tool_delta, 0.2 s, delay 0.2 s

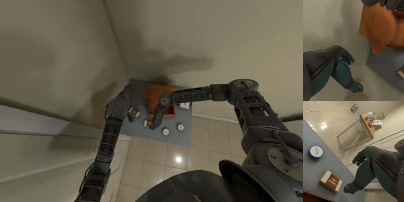R 20 742 143, -34 94 4, -10 1 -99, 73, tips 15 3 125, 21 90 126, 4 91 125, -13 92 121. L -156 555 260, -47 83 31, -55 -1 -83, 73, tips 15 -3 125, 21 -91 125, 4 -91 125, -12 -92 122. Base. Head -24 68. Camera 912, 0 93 38, 100 0 0

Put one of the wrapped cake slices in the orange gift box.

R515497572500500500499t500500500i500500500 L500500500500500500501t500500500i500501500m500500500r500500500 B500500500
